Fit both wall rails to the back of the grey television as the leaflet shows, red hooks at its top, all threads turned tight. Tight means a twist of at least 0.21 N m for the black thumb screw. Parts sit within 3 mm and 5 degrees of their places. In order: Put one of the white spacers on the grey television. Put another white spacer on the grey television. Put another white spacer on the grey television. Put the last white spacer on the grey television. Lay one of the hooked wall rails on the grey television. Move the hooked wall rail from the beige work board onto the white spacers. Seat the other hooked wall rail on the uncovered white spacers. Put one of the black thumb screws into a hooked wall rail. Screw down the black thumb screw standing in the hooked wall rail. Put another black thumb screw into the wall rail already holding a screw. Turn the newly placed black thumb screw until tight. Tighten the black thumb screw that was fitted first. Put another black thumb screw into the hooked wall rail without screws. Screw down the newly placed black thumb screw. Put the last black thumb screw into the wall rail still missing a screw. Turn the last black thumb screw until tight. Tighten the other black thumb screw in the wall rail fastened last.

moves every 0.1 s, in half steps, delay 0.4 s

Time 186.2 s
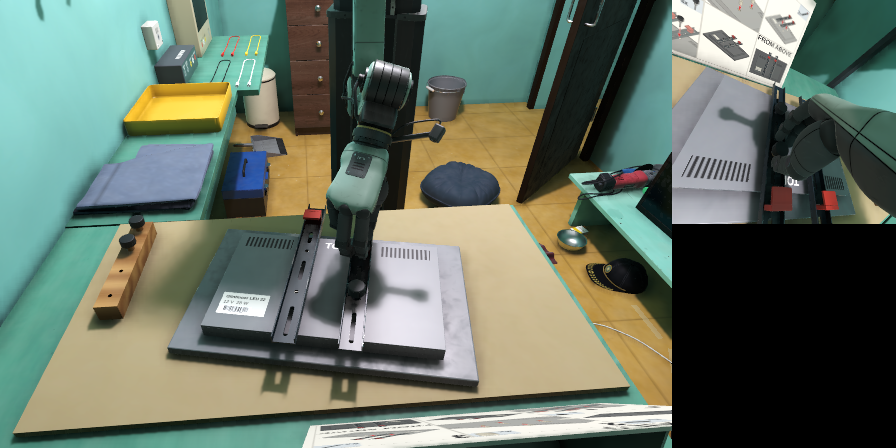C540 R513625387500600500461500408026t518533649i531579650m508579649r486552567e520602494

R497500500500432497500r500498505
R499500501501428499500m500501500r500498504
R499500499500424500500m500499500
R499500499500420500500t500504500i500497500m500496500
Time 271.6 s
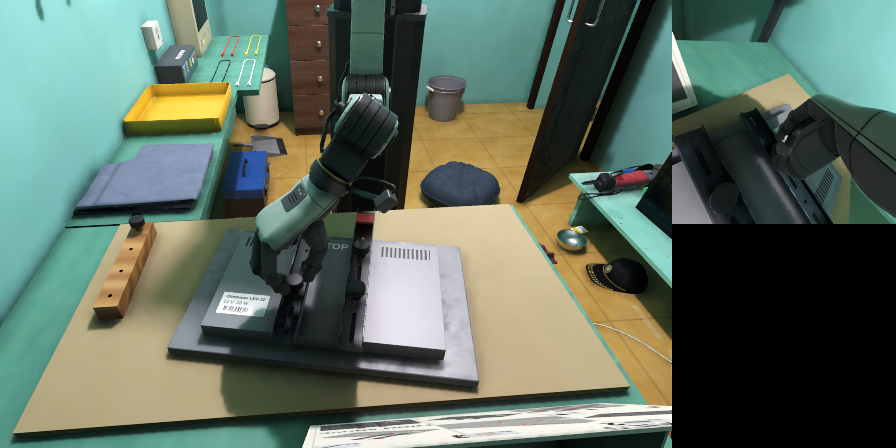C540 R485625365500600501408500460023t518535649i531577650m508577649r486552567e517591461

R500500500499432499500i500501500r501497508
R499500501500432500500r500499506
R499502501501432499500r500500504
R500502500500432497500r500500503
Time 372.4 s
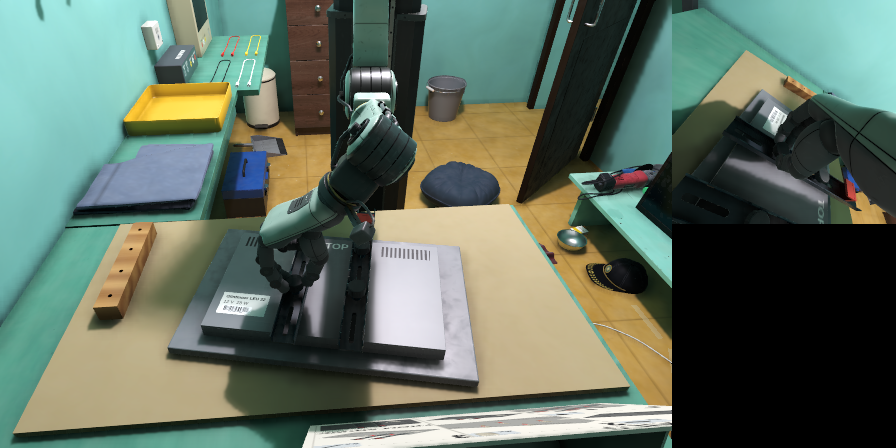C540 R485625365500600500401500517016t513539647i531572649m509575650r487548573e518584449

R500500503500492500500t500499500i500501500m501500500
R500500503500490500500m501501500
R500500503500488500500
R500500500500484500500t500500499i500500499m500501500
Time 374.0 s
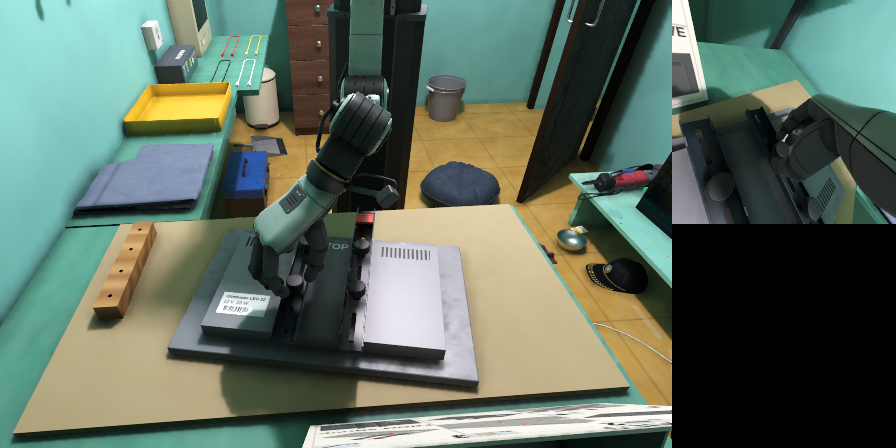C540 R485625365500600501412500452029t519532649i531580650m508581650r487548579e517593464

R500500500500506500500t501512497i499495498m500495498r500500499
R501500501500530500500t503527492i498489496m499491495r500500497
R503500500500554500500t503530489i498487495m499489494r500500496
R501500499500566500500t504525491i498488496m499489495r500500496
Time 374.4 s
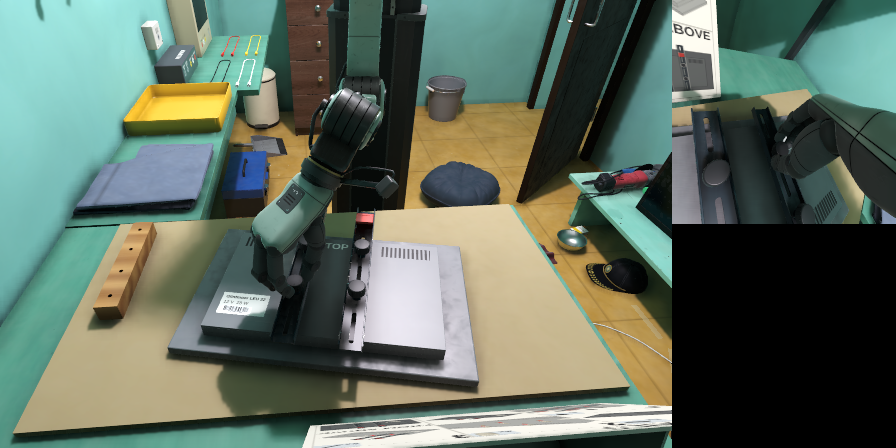C540 R484625365500600500419500442022t519534649i531575651m508575650r487548579e516595468

R500498500500568500500t506526491i498487496m500487495r500500497
R499498501500568500500t509527491i497487496m499485494r500500497
R499498501503564500500t512531488i497486495m499482492r500500497
R500498503503542500500t514534486i496485494m499481491r500501497
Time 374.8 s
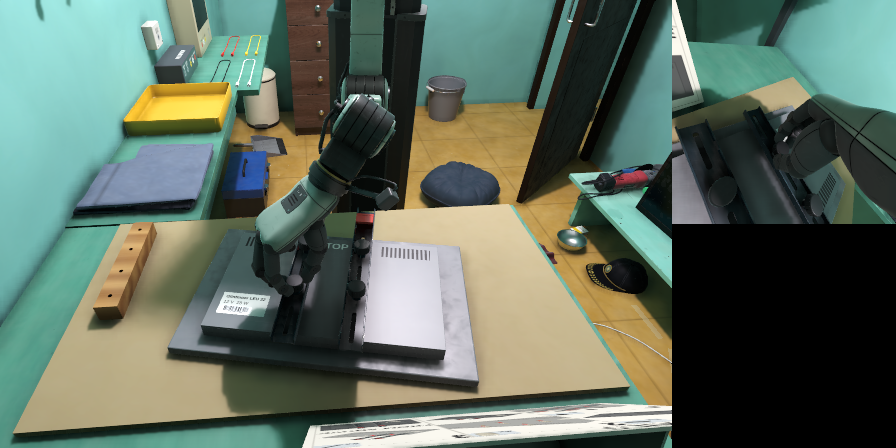C540 R485626365500600500406500467017t516538648i531573650m508575650r487548576e517593463

Rt516534486r500501497
R499498504501504499500r500501497
Rt518534486m499480491
Rt515527490i497488495m499484493r500501499
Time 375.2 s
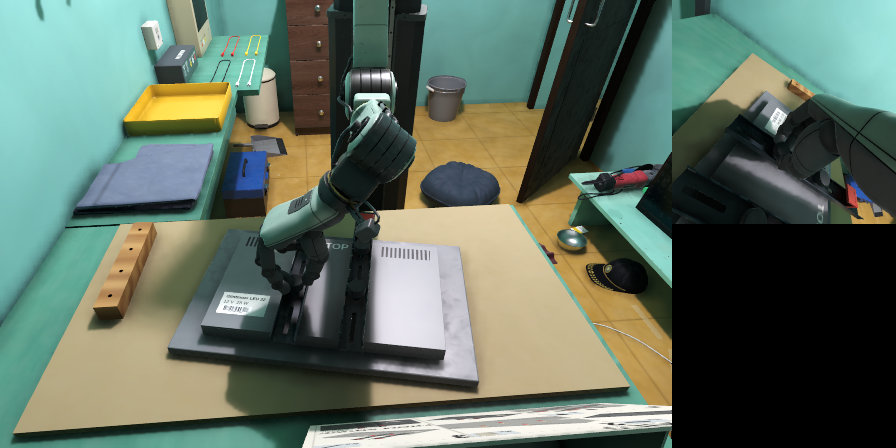C540 R485626364500600500401500514015t511539647i532571649m508576650r487548572e518585450

R500498503500498500500t506511498i499495499m499494498
R500498503500492500500t499500500i500501500m499500500r500500501
R500498503499490499500m500501500
R500500503500488497500t500500499i499501500r500499501
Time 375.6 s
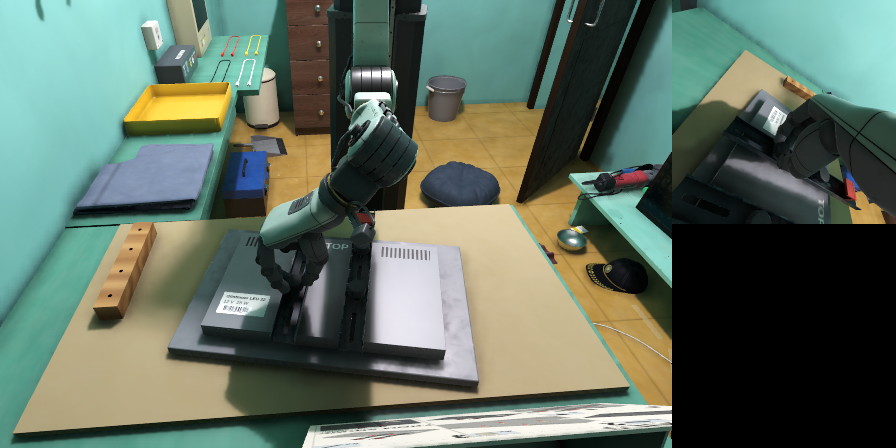C540 R485626364500600500401500517015t512539647i532571649m509576650r487550569e518583448

R500500503501484499500t500500499m500501499
R500500503500478500500t500498500i500501500m500502500
R501500501500472500500t503493500i500506499m500506500r500499503
R500500500500466500500t506493501i499508499m500504500r500499506
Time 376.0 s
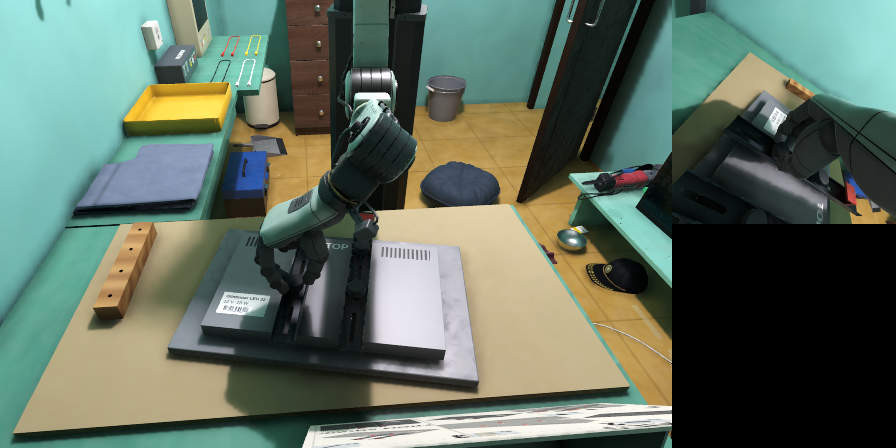C540 R485625365500600500401500511019t511537648i532573650m508577650r487550569e518584450

R500500500500460500500t506496501i499507500r500499507
R499500501500456500500t505500501i499502501m500499500r500500506
R499500501497454500500
R500500500497454500500t502502500i499500500r500500502
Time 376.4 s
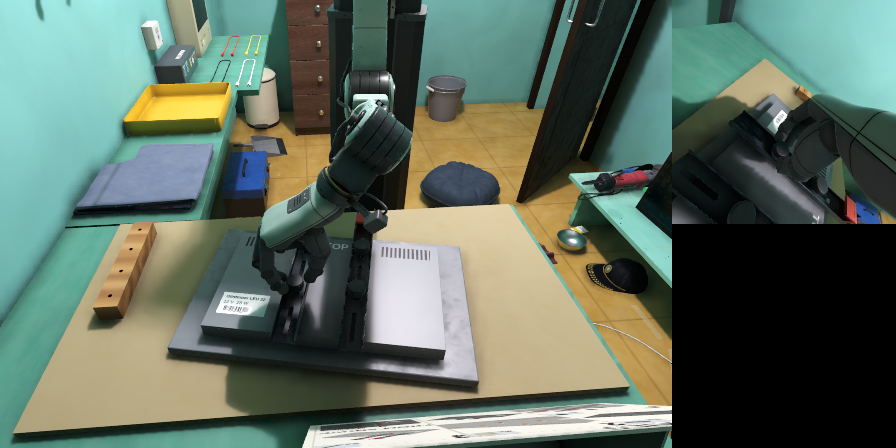C540 R485625365500600500400500493028t513533647i532578649m508581650r487549572e518587454

R500500500500458500500t501505500i500497500m500496500
R500500500500466500500i500495500m500495500r500500501
R500500500499482499500t500504500m500495500
Rt500504500i500495500m500495500
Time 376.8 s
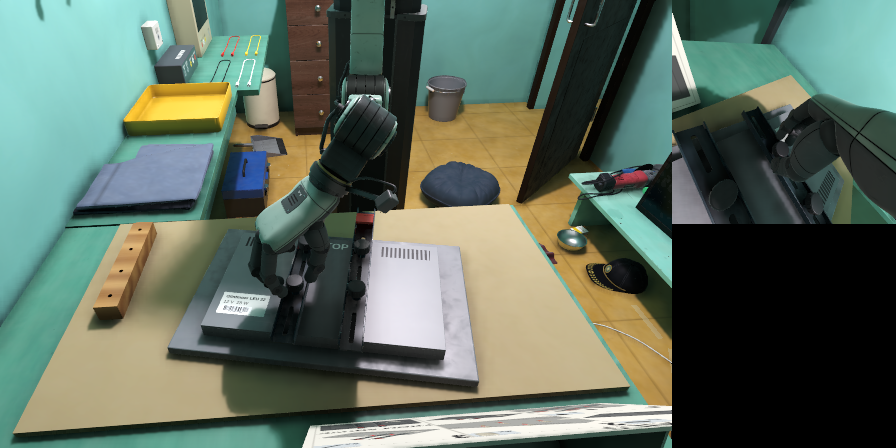C540 R485625365500600500408500460031t519531649i531582650m508581650r487548579e517592462

R500500500500502500500t500499500i500495500m500499500
R500500500500506500500i500495500
R500500500500528500500t500506498i500498499m500496498
R500500500500554500500t502520494i498492497m499490496r500500497
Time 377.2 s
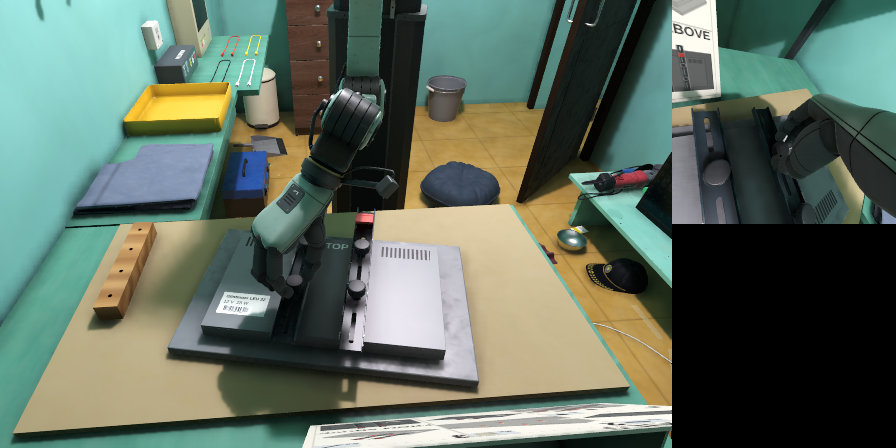C540 R485625365500600500419500442022t519535649i531577650m508576650r487548580e516595468

R503500500500566500500t503531490i497486495m499485494r500500496
R501500499501568501500t506535486i497483493m499483492
R500500500501568501500m499482492r500500496
R499498501500564500500t511533487
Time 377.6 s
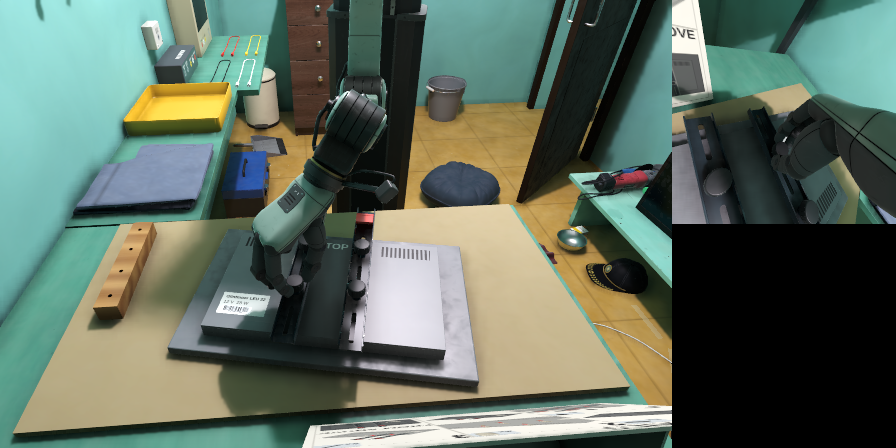C540 R484625365500600500411500455020t519536648i531574650m508575650r487548580e516594466

R500498503501542499500t514533487i497486495r500500497
Rt516533487m499481491r500501497
hold
Rt518532487r500501497
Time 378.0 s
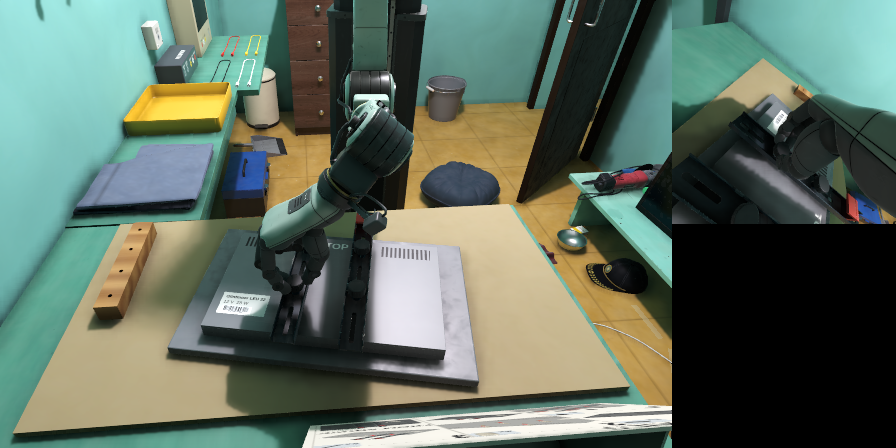C540 R485626364500600499400500505015t511539647i531571649m508575650r487548574e518587454

Rt515526491i497489496m500484493
R499498504500498500500t506510498i499496499m500494498r500499500
R499498504500492500500t499500500i499500500m500501500r500499502
R500498503500490500500t500499500i500501500r500500502
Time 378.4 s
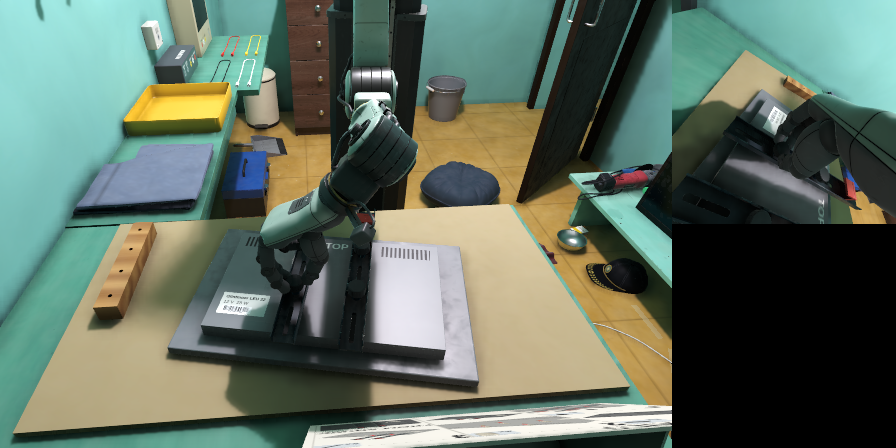C540 R485626364500600500401500517014t510540647i532571649m507575650r487549571e518583449

R500500503501488499500m500501500
R500500503501484499500t500500499i500500499m500501500
R499500501500478500500t500498500i499501500m500503500
R500500500500472500500t503493500i499506500m500506500r500500502
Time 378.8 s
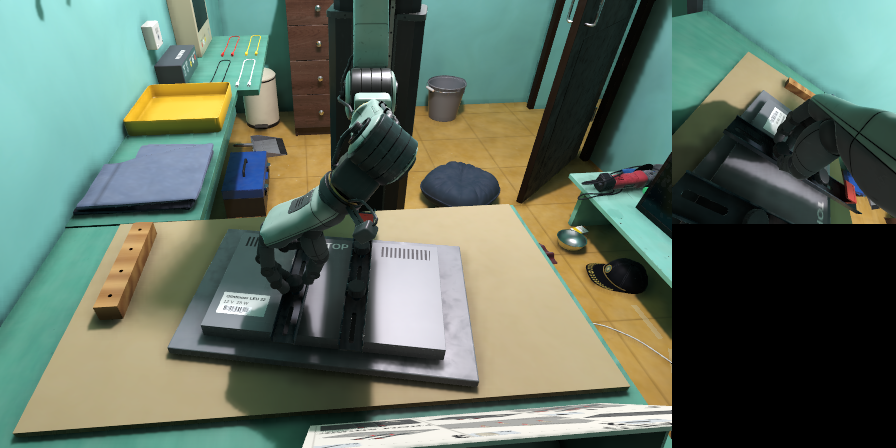C540 R485625365499600500401499513017t510538647i532573649m507576650r487549571e518584449

R500500500499466499500t506493501i499507500m501504500r500499505
R500500500499460499500t507496501i499506500m501501500r500499506
R499500501500456500500t505499501i499502501r500500505
R499500501500454500500t503500501
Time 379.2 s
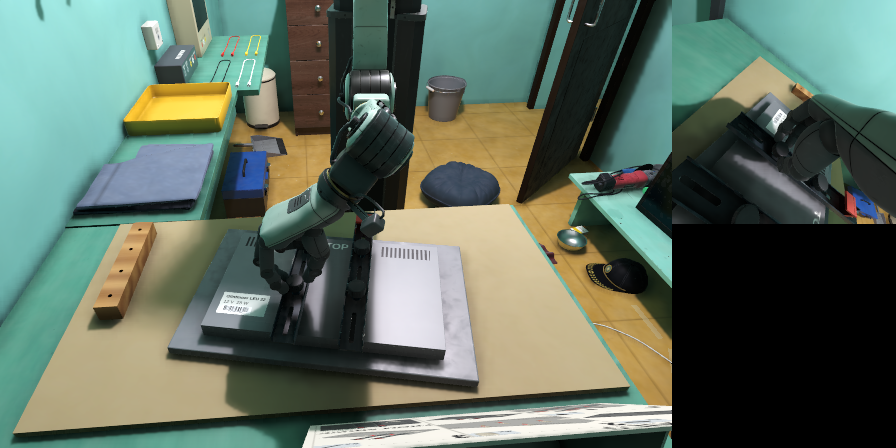C540 R485625365500600500400500499021t510536647i532575649m507579650r487549572e518586453

R500500500499454501500t502501501i500500501m500498500r500500502
R500500500497460500500t502505500i500497500m500495500
R501500501499466499500t501506500i500494500m500495500
R500500500500480500500t500505500i500493500m500495500
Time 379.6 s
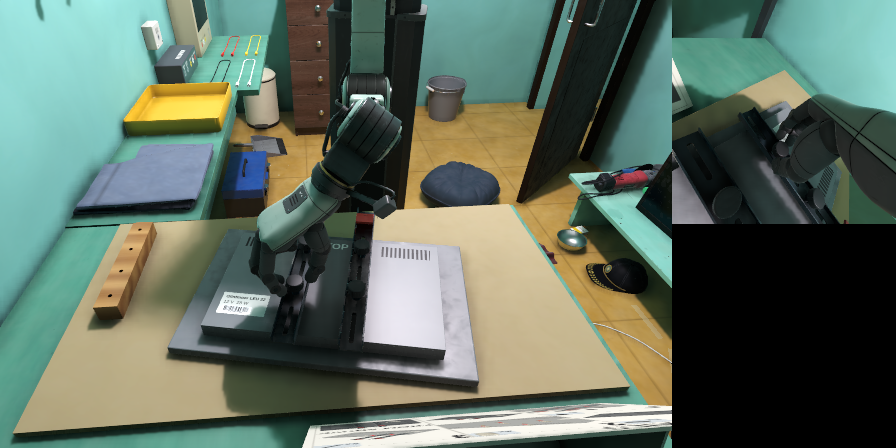C540 R485625365500600501405500468031t518531648i531582650m508581650r487548578e517591460

R499500501500496500500t500504500i500494500m500499500
R500500500t500499500i500493500
R500500500500506500500t501512497i499493498m500494498r500500499
R500500500500528500500t502525492i498488495m500487495r500500497
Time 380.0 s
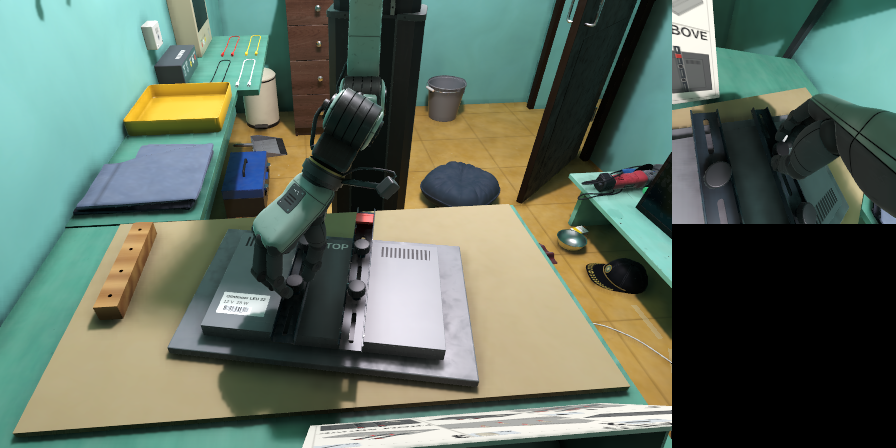C540 R485625365500600500418500442022t519535649i531577650m508577650r487548580e516594467

R500500500500554500500t503530489i497486494m500486494r500500496
R500500500500566500500t504525491i497488495m499488495r500500496
R500500500500568500500t506525491i497489496r500500497
R499498501500568500500t510528490i497488496m499485494r500500497
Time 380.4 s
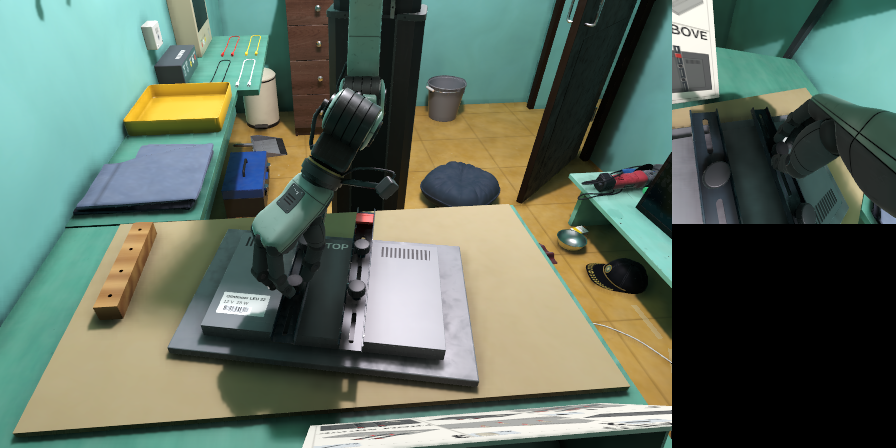C540 R485625365500600500416500446018t519536649i532573651m508575650r487548579e516594467

R500498503503566500500t513531488i497487495m499482492r500500497
R500498503503544500500t515533486i496484494m499482491r500501497
Rt517533487r500501497
R500498503t518533487r500501497
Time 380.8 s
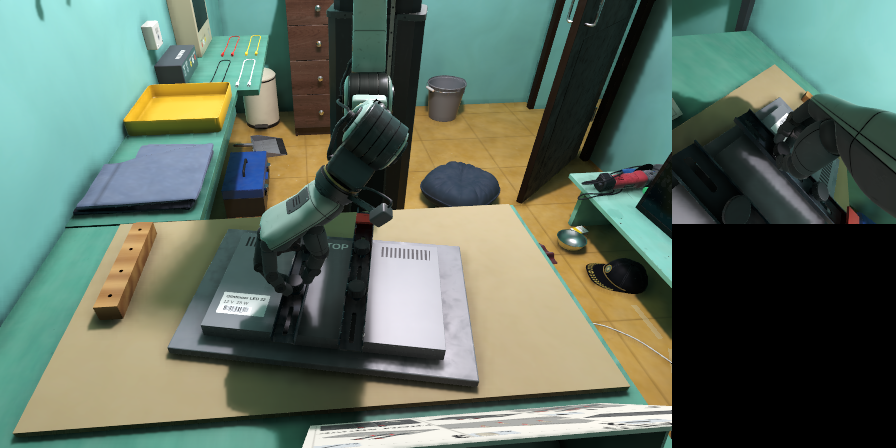C540 R485626364500600499400500492015t512539647i531572649m508576650r487548574e518589457

hold
Rt516526491i497487495m500486494r500501499
R500498503500496500500t506510497i499495498m500494498
R500498503500492500500t499500500i500501500m500501500r500500501
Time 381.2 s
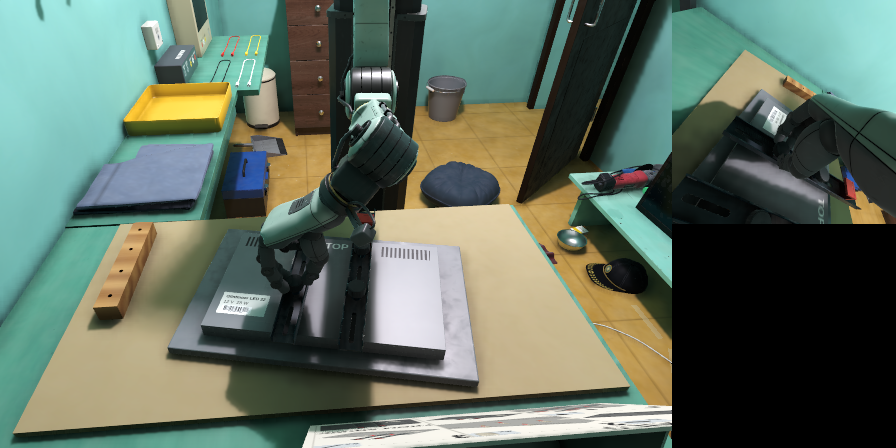C540 R485626365499600500401499517014t511540647i532572649m507575650r487549570e518583449

R499498501499490499500t500499500
R499498501500488497500i499501500m500501500r500499501
R499500501500484500500t501500500m500501500
R500500500500480500500t500498500i500502500m500503500
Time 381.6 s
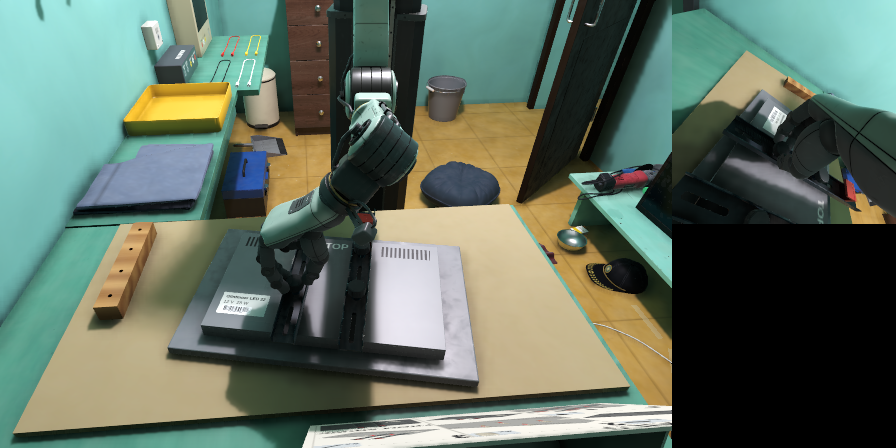C540 R485626365499600500401499515015t511539647i533572649m507575650r487550569e518584449

R501500501500472500500t503494500i500506500m500506500r500499503
R500500500500466500500t506493501i499507500m501505500r500499506
R500500500500462500500t507496501i499505500m501502500r500499507
R500500500500456500500i499501500r500500506
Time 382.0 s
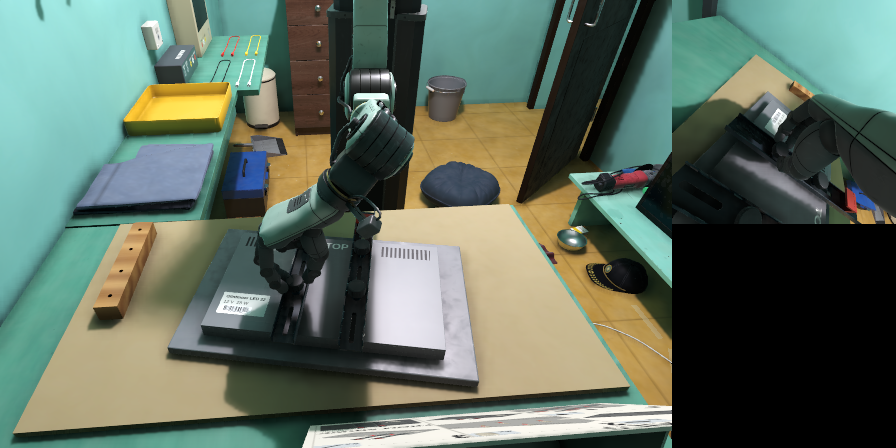C540 R485625365500600500400500504020t510537648i532575650m507577650r487549570e518586452

R499500501500454500500t503500500
R500500500499454499500t502502500m500499500r500500502
R500500500499460499500t501505500i500496500m500495500
R499500501499466501500i500496500
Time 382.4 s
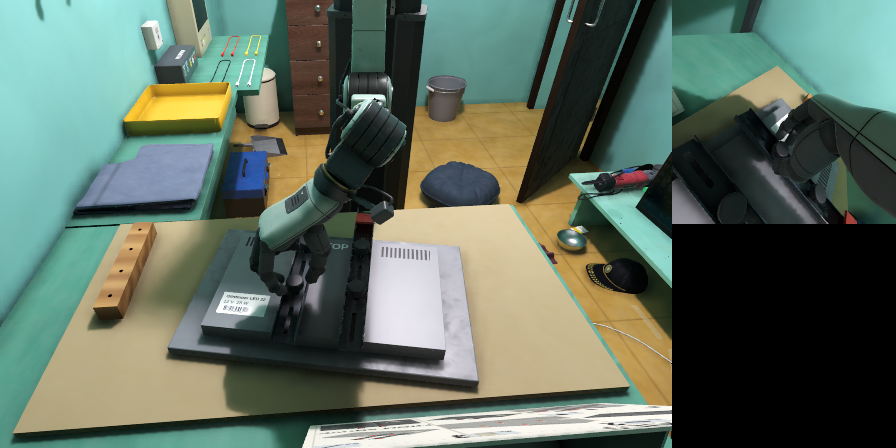C540 R485625365500600501403500477032t517531648i531582650m508582650r487548577e518590458

R500500500499480501500t500504500i500495500m500495500
Rt500499500i500495500m500495500
R500500500499502499500i500495500m500495500
R500500500499508499500t501504499i500498499m500498499
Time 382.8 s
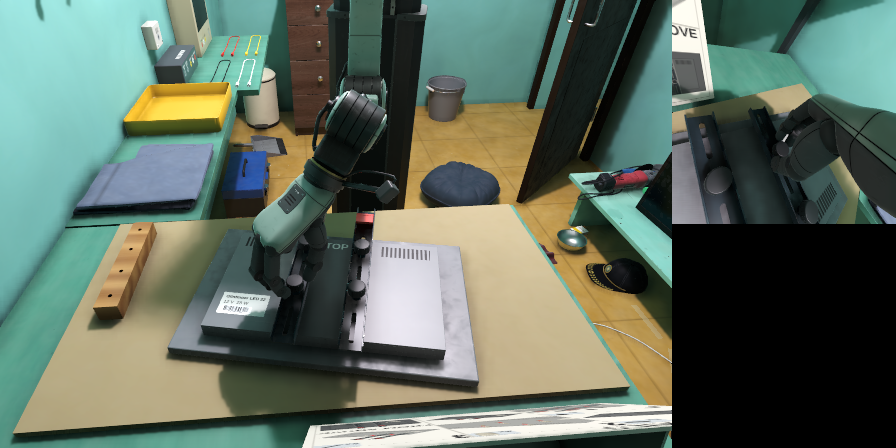C540 R485625365500600500415500447026t519534648i531579650m508578650r487548579e516594466

R501500501501528499500t502518495i498493497m500492496r500501498
R503500500501554499500t503531490i497487495m499486493r500500496
R501500499500566500500t504534487i497483494m499484492
R500498500501568501500t506527491i498487496m500486494r500500497
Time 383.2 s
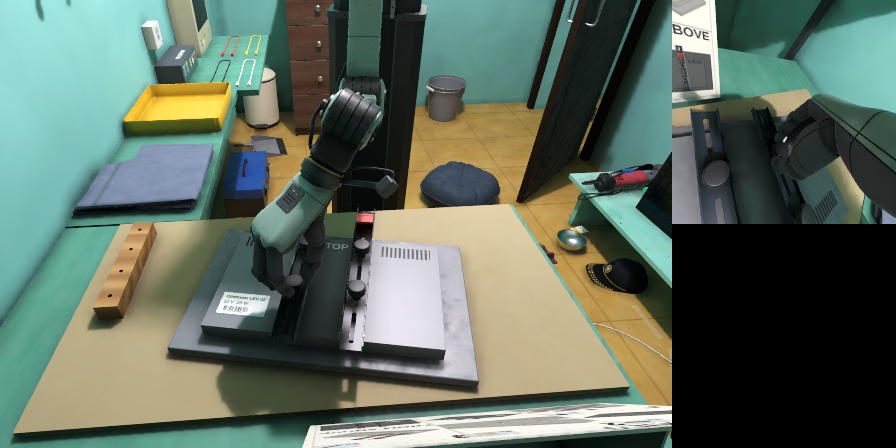C540 R484625365500600500418500443021t519534649i531574650m508574650r487548579e516595468

R499498501501568501500t509525491i498489496r500500497
R500498503501566501500t513528489i497488495m499483492r500500497
R501498501500542500500t515532487i497486494m498482491r500500497
Ri497486495r500501497
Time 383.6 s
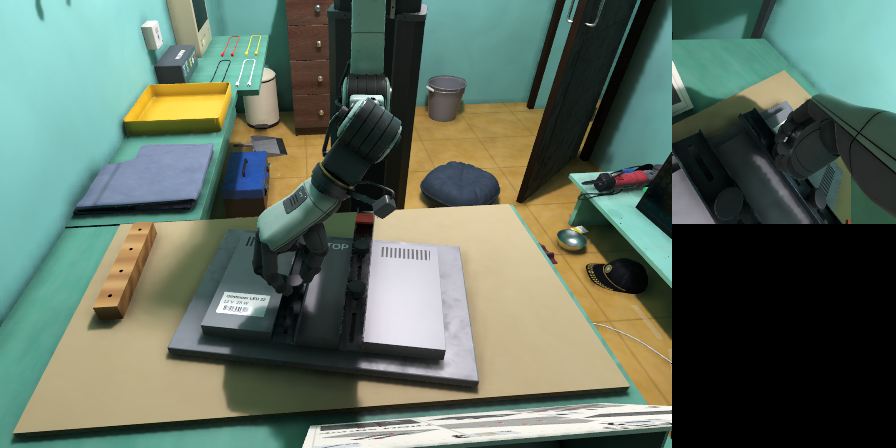C540 R485626365500600499402500479016t513538647i531572649m507575650r487548576e517591460

R500498503501504499500t517531488r500501497
Rt518531488m500483492r500501497
hold
Rt515525491i497488495m500487494r500501499
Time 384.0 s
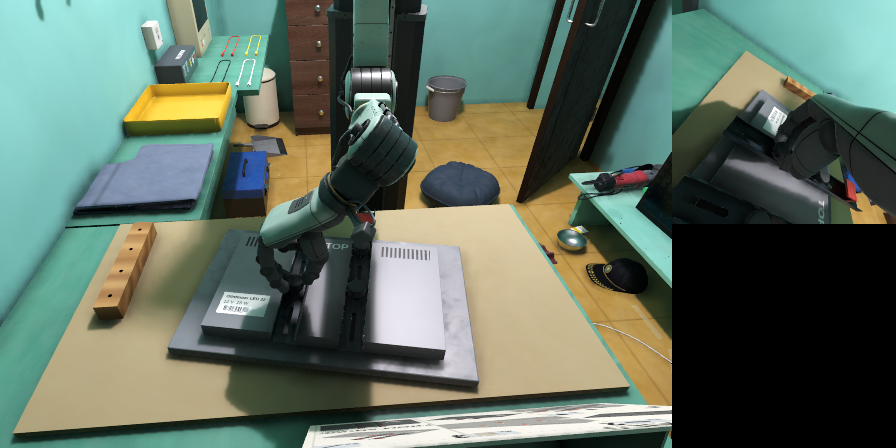C540 R485626365499600499401500516014t510540647i532572649m507574649r487548572e518584449

R500498500500496500500t506510498i498495499m500495498r500500501
R500498500500492500500t499500500i500501500m499500500
R500498500500492500500t500499500m500501500
R500500500501490499500i500501500
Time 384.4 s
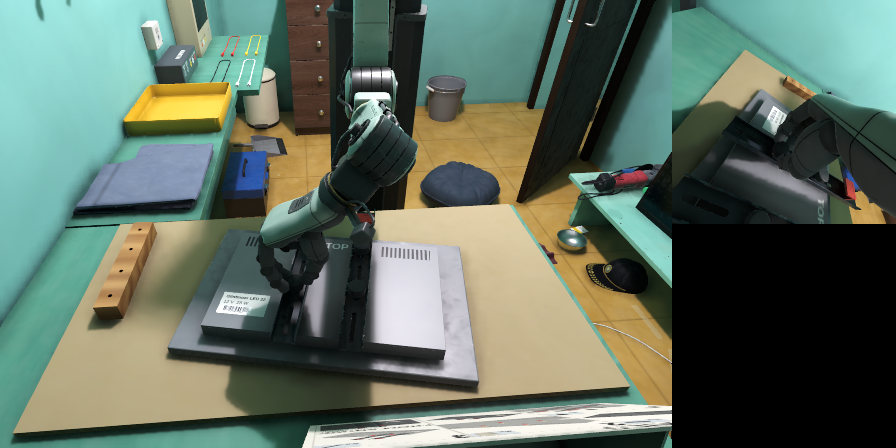C540 R485626365500600500401500517014t511540647i532572649m507573649r487550568e518584449

R500500500501484499500t501500500m500501500
R500500500500480500500t501498500i500502500m500503500
R500500503500474500500t503494500i499506500m500506500r500499503
R499500501500466500500t506493501i499507500m501506500r500499506
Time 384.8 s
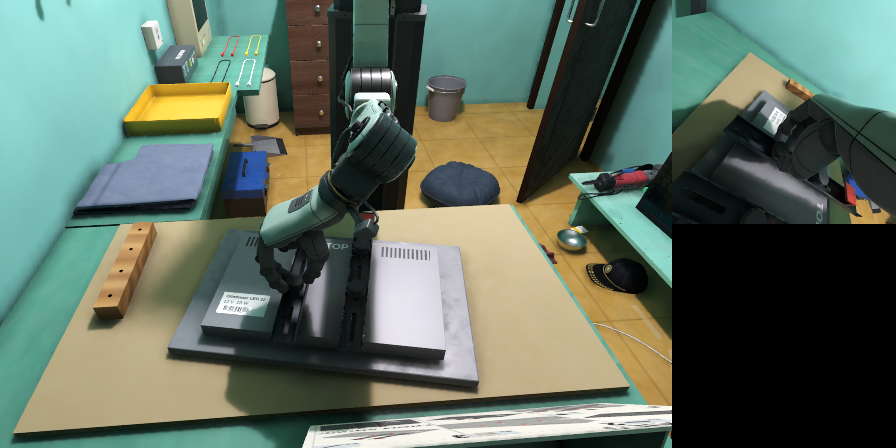C540 R485625365500600500401500511018t510537647i533574649m506575649r487550569e518585450

R500500500499460499500t506496501i499504500m501503500r500499507
R500500500499456499500t505499501r500500506
R500500500499454501500r500500504
R500500500499456501500t502501500m501500500r500500503
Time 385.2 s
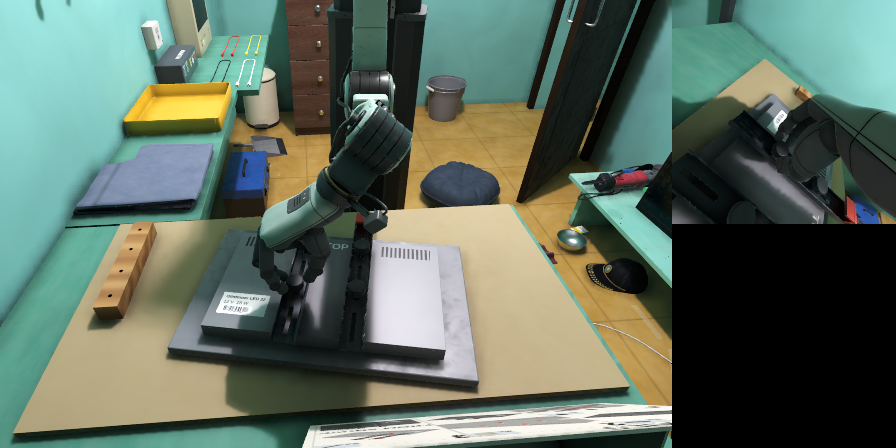C540 R485625365500600501400500493026t512533647i532578649m507580649r487549571e518587454

R500500503500460500500t501505500i499497500m501496500
R499500501499466499500
R500500500499480499500i500497500m500496500
Rt500503500i500497500m500496500
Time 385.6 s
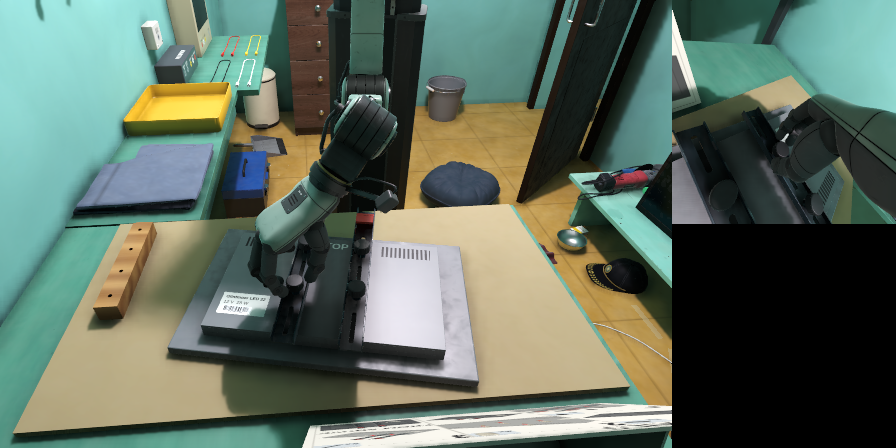C540 R485625365500600500408500460031t518531648i531581649m508582649r487548579e517592462

R500500500500502500500t500498500i500497500m500496500
R500500500500508500500i500497500m500499500
R501500499500528500500t501504499i500499500m500498499
R501500499500552500500t502519495i499493498m499492497r500500497
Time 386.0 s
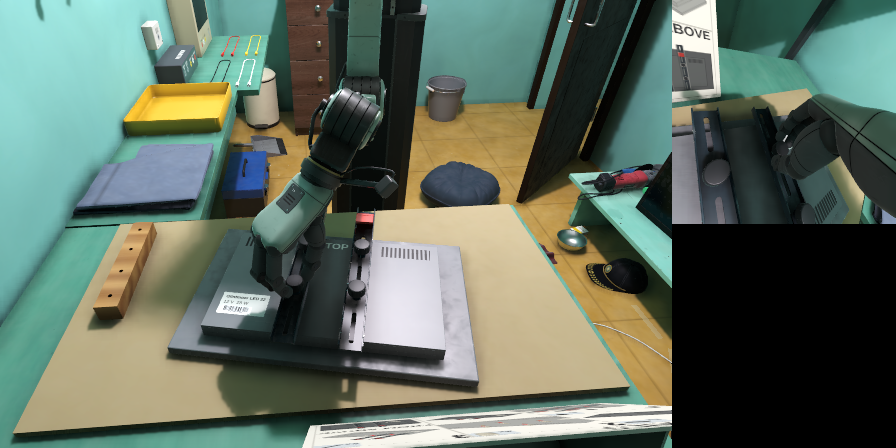C540 R485625365500600500419500442023t519535648i531578649m508577649r487548580e516595468

R500500500500566500500t503531489i498487495m499486494r500500496
R501500499500568500500t505534487i497485495m499484493
R500498500501568501500t507531488i497486495r500500496
R499498501503566500500
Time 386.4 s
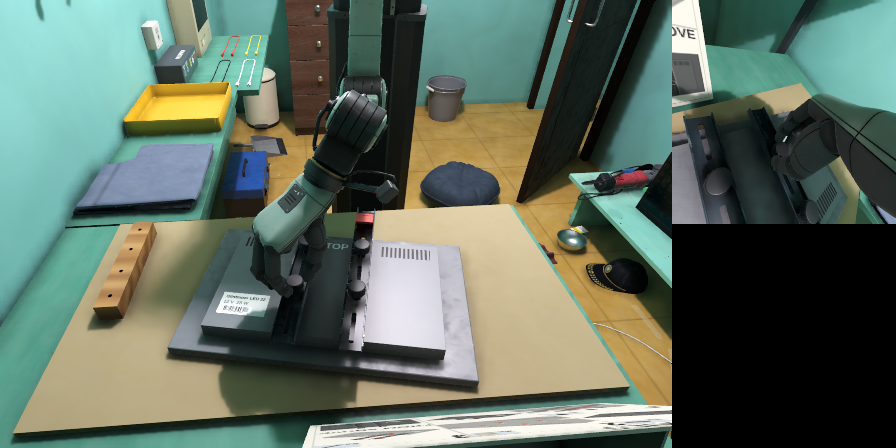C540 R485625365500600500411500455021t519536648i531575650m508576649r487548580e516594466

R499498501500542500500t512532487i497486495m499482492r500500497
R500498503500516500500t515532487r500501497
Rr500501497
Rt517532487r500501497
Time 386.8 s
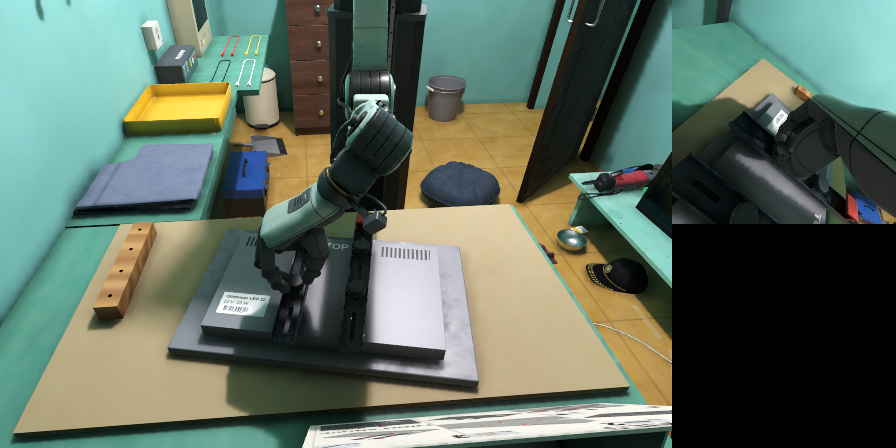C540 R485626365500600499400500505016t512539647i531573649m508575649r487548574e518587454

Rt514526491i498490496m499485493
Rt506510498i499496499m499494498r500500501
Rt499500500i500501500m499500500
Rt500499500m500501500
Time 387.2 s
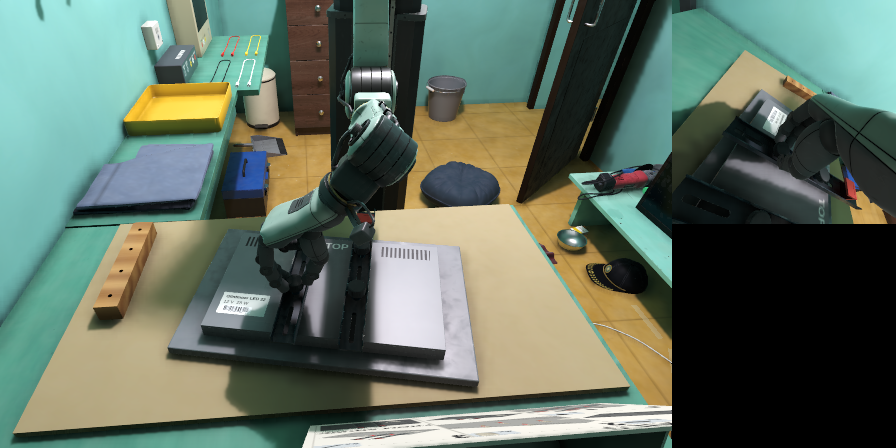C540 R485626364500600499401500517015t511539647i531572649m509575649r487549571e518584449

Ri499500500
Rt500500499i499500500m501501500
Rt500498500i500502500m500503500
Rt503493500i500506500m500506500r500499502
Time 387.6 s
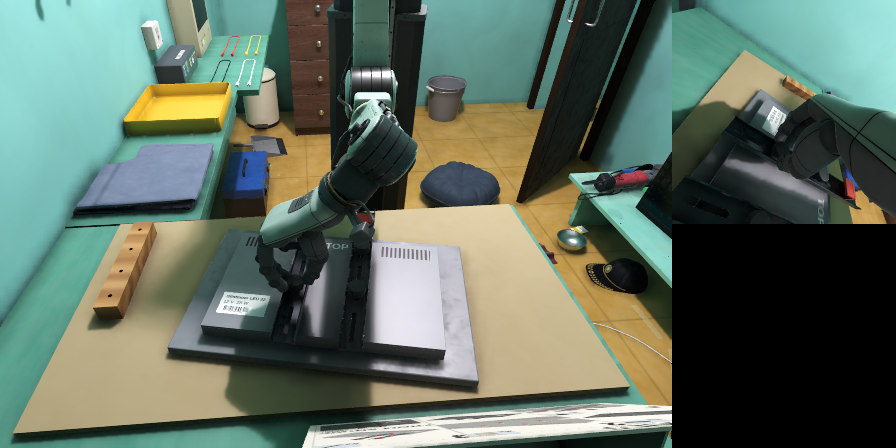C540 R485625365500600500402500517018t510538647i531574649m508576650r487549571e518584449

Rt506491501i500510500m500506500r500499505
Rt506494501i500507500m500504500r500499506
Rt505498501i500502500r500500505
Rr500500503
Rr500500502
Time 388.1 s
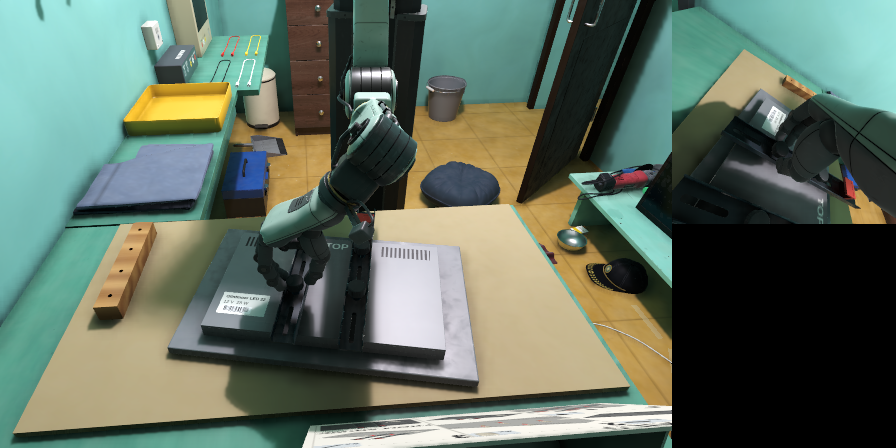C540 R485625365500600500402500518028t512533647i531579649m509581650r487549572e518583449

Rt501500500
hold
hold
R500500500500496500500
R500500500500494500500
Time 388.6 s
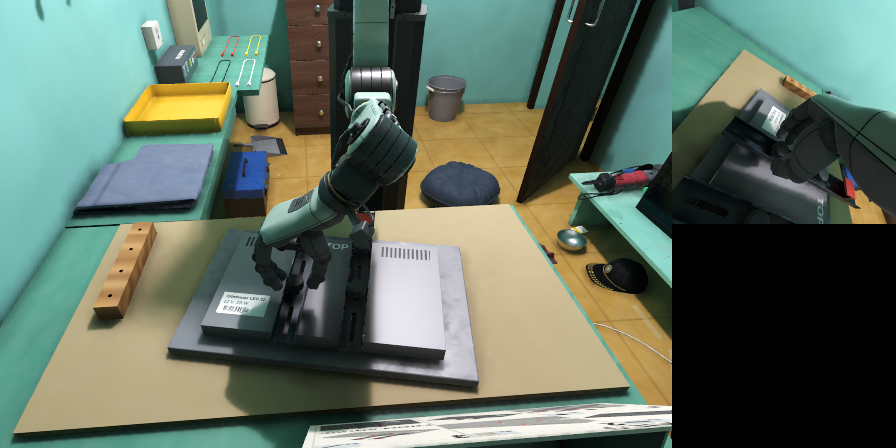C540 R485625365500600500402500518036t519529648i531583649m509584650r487548579e518583449

R500500500500490500500
R500500500500488500500
R499500501500486500500
R500498500500484500500
R500494500500478500500
